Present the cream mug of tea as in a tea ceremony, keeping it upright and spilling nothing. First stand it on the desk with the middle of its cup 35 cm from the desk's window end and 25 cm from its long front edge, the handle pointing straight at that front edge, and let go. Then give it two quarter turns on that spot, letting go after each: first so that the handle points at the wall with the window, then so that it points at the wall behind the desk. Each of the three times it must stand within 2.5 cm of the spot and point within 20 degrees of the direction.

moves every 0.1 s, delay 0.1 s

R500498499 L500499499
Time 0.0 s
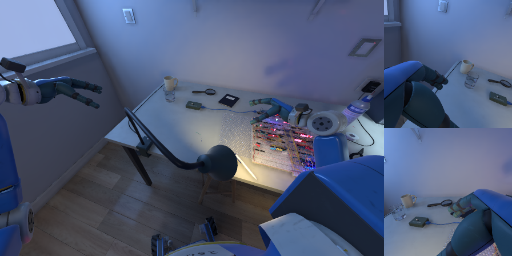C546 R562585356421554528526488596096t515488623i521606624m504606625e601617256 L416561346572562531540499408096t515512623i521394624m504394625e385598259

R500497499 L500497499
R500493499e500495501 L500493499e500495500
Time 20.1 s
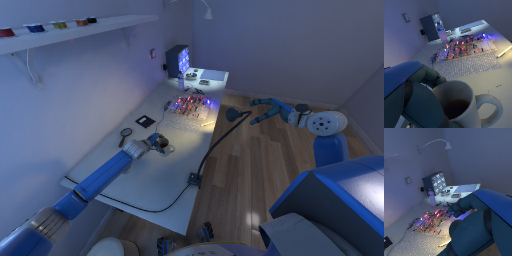C546 R562586356421554528526488596096t515488623i521606624m504606625e601617255 L455656366539590520513517402074t515499625i521407627m504413625e398610259

L501525498
L499516498
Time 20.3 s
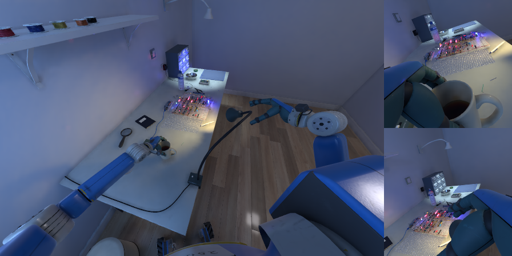C546 R562586356421554528526488596096t515488623i521606624m504606625e601617255 L456663366540590519508518402074t516499625i520407627m504413625e399610260

L499511498
L499504499
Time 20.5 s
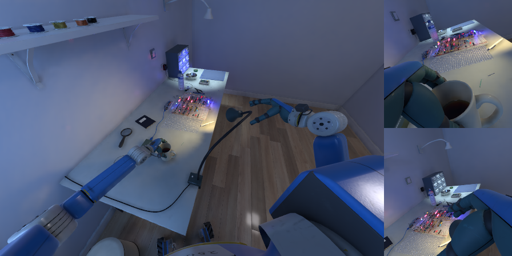C546 R562586356421554528526488596096t515488623i521606624m504606625e601617255 L456667366540590519507517402074t516499625i520407627m504413625e401611260

L500501498
hold
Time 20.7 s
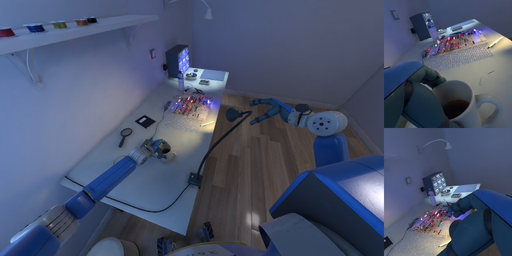C546 R562586356421554528526488596096t515488623i521606624m504606625e601617255 L456669366540590519507518402074t516499625i520407627m504413625e401612260

hold
L499499498t500475499
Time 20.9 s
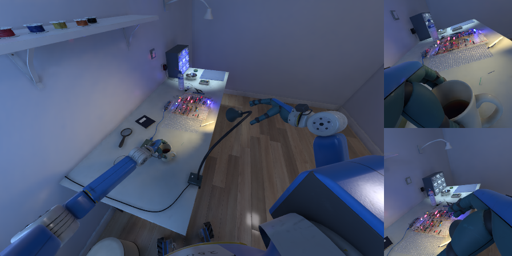C546 R562586356421554528526488596096t515488623i521606624m504606625e601617255 L456669366540590519507518402074t516499625i520407627m504413625e401612260

hold
hold
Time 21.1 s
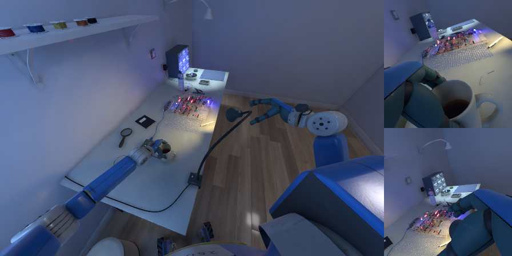C546 R562586356421554528526488596096t515488623i521606624m504606625e601617255 L456669366540590519507518402074t516499625i520407627m504413625e401612260

Lt499487501i500505501m500506500
Lt500500501i500501500m500501500
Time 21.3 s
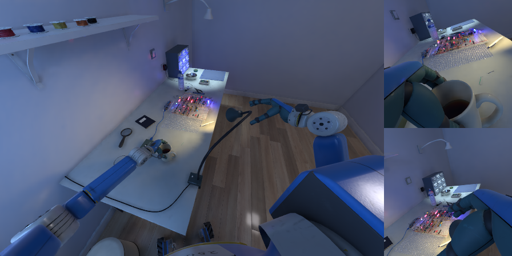C546 R562586356421554528526488596096t515488623i521606624m504606625e601617255 L456669366540590519507517402074t516499625i520407627m504413625e401612260

L498498498t500502500i500498500m500498500e497497502
L498497498t500503500i500496500m500496500
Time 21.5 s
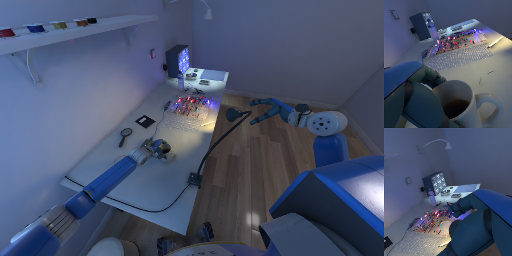C546 R562586356421554528526488596096t515488623i521606624m504606625e601617255 L456669366540590519507517402077t516501625i521406627m504412625e401611261

L497494498t499508499i500493499m500485500
L496490497500500501500t499509498i500492498m500485500
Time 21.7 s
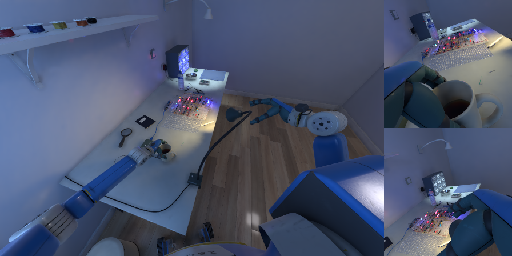C546 R562585356421554528526488596096t515488623i521606624m504606625e601617255 L456669366540590519507517402081t517502625i521402626m504410625e400611261

L495483496500500505500t499505499i500493498
L495478494500500509500i500496499m500497500
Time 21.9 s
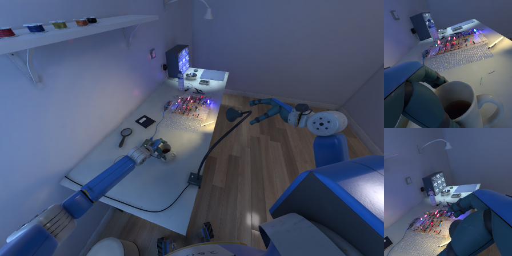C546 R562585356421554528526488596096t515488623i521606624m504606625e601617255 L456667366539590519507517402095t516508624i521398625m504399626e399610260

L498474494500500515500i500501501
L502474494500499519500
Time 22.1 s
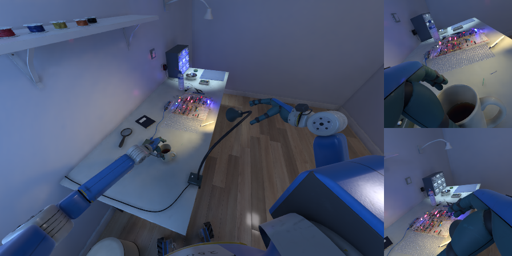C546 R562585356421554528526488596096t515488623i521606624m504606625e601617256 L455664365534592519506518402096t515510624i521394624m504396626e398610260

L507476496500499521500
L510483497500500521500
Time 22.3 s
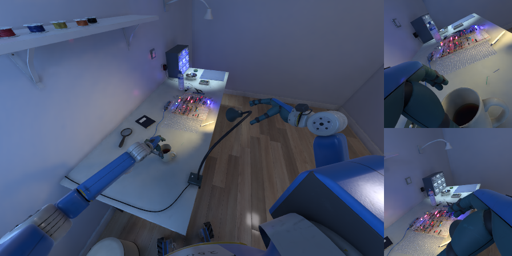C546 R562585356421554528526488596096t515488623i521606624m504606625e601617256 L454659364523596519505518402096t515509624i521397625m504396626e398609261

L512490499500500522500
L514496499500500522500e518495522
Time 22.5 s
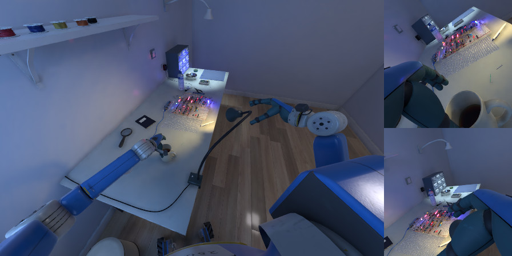C546 R562585356421554528526488596096t515488623i521606624m504606625e601617256 L455655363509598519502519402096t515509624i521397625m504396626e400608264

L514499499500499522500
L513501499500499521500
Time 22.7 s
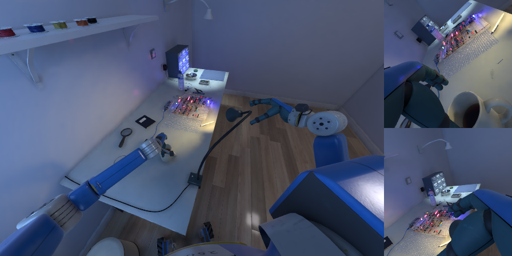C546 R562585356421554528526488596096t515488623i521606624m504606625e601617256 L458655363491598519499519402096t515509624i521397625m504396626e405607270

L511506499499500520500
L507510500499500519500
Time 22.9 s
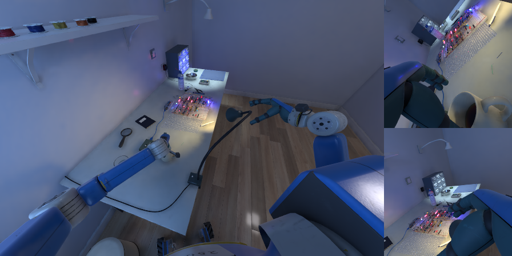C546 R562585356421554528526488596096t515488623i521606624m504606625e601617255 L460655363480596519498519402096t515509624i521397625m504396626e408607272

L501516502500500514500
L496520503500500509500
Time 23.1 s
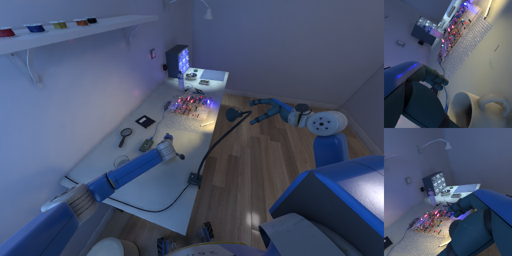C546 R562585356421554528526488596096t515488623i521606624m504606625e601617256 L461658364465592518495518402096t515510624i521397625m504396626e414607275

L491522504500500504500
L490521503500500502500
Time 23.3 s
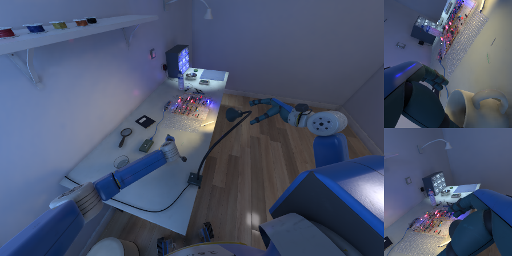C546 R562585356421554528526488596096t515488623i521606624m504606625e600617255 L460661364461590518494517402096t515510624i521397625m504396626e415608275

L491517502
L494512501
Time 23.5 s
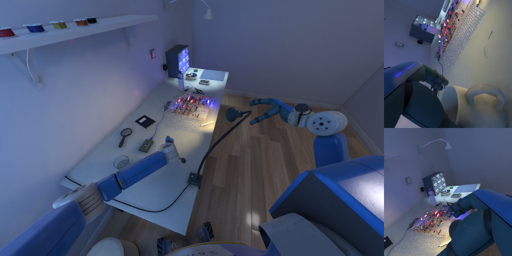C546 R562585356421554528526488596096t515488623i521606624m504606625e601617255 L458665365459590518494517402096t515510624i521397625m504396626e416608275

L496505500
hold
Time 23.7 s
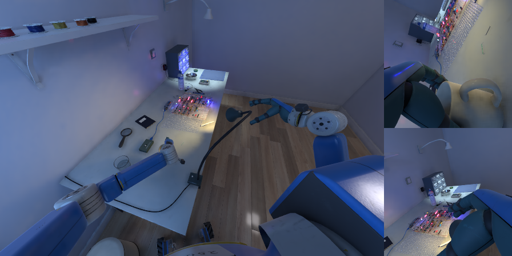C546 R562585356421554528526488596096t515488623i521606624m504606625e601617256 L457669366459590518494517402096t515510624i521397625m504396626e417609275

hold
hold
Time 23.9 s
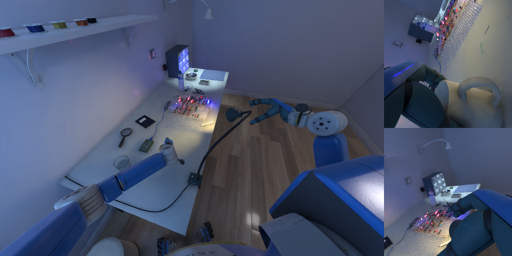C546 R562585356421554528526488596096t515488623i521606624m504606625e601617256 L457669366460590518494517402096t515510624i521397625m504396626e417609275

Lt500494501i500507501m500504500
hold
Lt500495500i500506500m500504499
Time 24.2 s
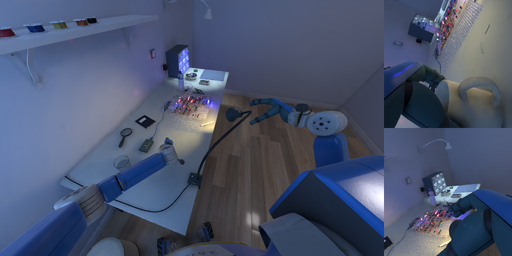C546 R562585356421554528526488596096t515488623i521606624m504606625e601617256 L457669366460590518494517402092t515506625i521401626m504398626e417609275

Lt500497500i500504500m500504500
Lt500497500i501504500m500505500
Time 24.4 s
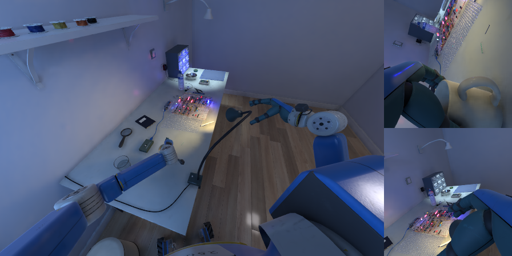C546 R562585356421554528526488596096t515488623i521606624m504606625e601617256 L457669366460590518494517402086t515503625i521405626m504401625e417609275

Lt500496500i501504500m500505500
Li500504500m500505500
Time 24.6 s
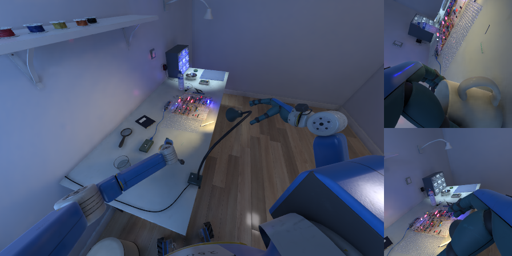C546 R562585356421554528526488596096t515488623i521606624m504606625e601617256 L457669366460590518494517402082t515502625i521407626m504404625e416609275

Lt500502500i500504500m500505500
Li500499500m500505500
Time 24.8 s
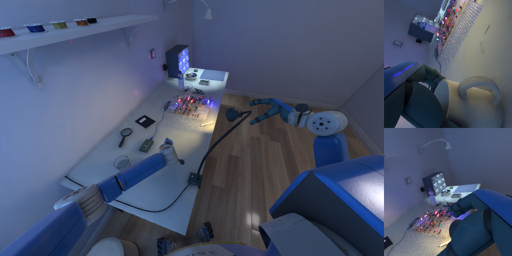C546 R562585356421554528526488596096t515488623i521606624m504606625e601617256 L457669366460590518494517402078t515501625i521409626m504407625e417609275

Li500499500m500505500
Lm500505500
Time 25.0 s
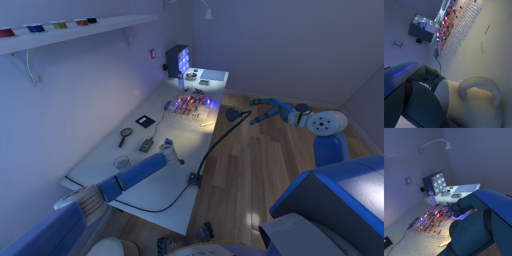C546 R562585356421554528526488596096t515488623i521606624m504606625e601617255 L457669366460590518494517402079t515503625i521409626m504410625e417609274

Lt500496501i500503500m500501500
Lt500485501i499510500m500504499
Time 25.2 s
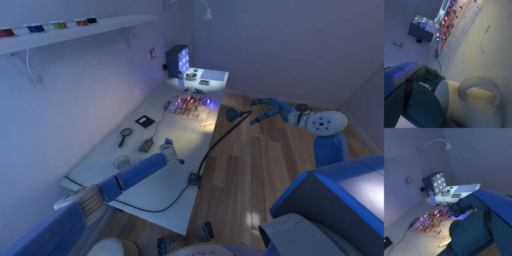C546 R562585356421554528526488596096t515488623i521606624m504606625e601617255 L457669366460590518494517402079t515503625i521409626m504411626e417609275

L500499499t501475501i499516500m500507499
L500498499t501474500i499516500m500509499
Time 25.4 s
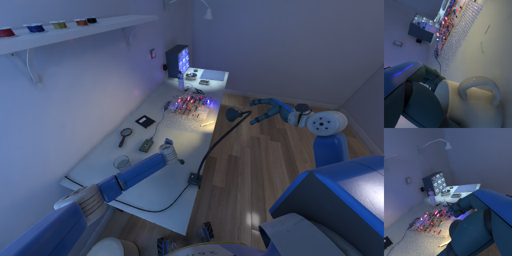C546 R562585356421554528526488596096t515488623i521606624m504606625e601617255 L457669366460590518494517402074t515500625i521411625m504411625e417609275

L500495499500502500500t502474499i500517499m500511499e496496502
L499493498500505500500e490495501
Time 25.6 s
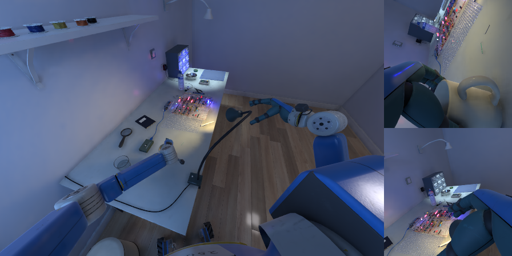C546 R562585356421554528526488596096t515488623i521606624m504606625e601617255 L457669366460590518494517402073t515499625i521412626m504411625e417609275

L499490498501509500500t501475499e485493500
L500490498501514499500t499474499m501509499
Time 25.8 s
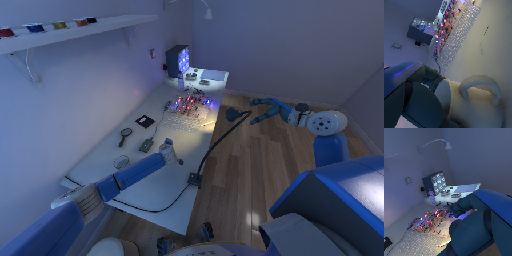C546 R562585356421554528526488596096t515488623i521606624m504606625e601617255 L456668365460590519490517402073t516500625i522412625m504412625e415608275

L499492498501518500500
L499494497500520500500
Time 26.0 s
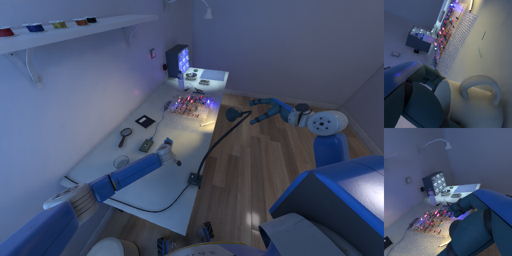C546 R562585356421554528526488596096t515488623i521606624m504606625e601617255 L457667366463590524480517404073t516500625i522413625m504413625e411607274

L499496497500521500500
L499496497500521499500
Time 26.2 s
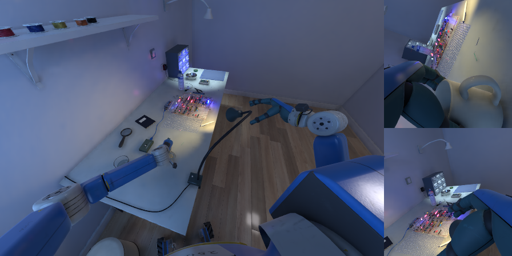C546 R562585356421554528526488596096t515488623i521606624m504606625e601617255 L457666366466589529466517407073t516500625i522413625m504413625e407605273

L499497497500521499500
L499497496500521500500
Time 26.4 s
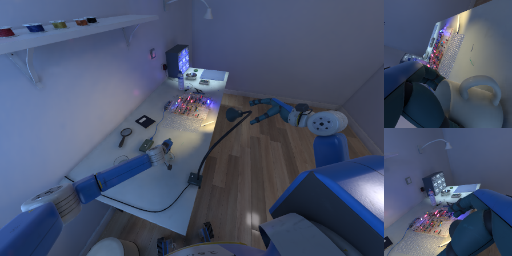C546 R562585356421554528526488596096t515488623i521606624m504606625e601617255 L457666365471590534453517413073t516500625i522413625m504413625e403603272

L499497497500522500500
L499498497500522500500e485474509
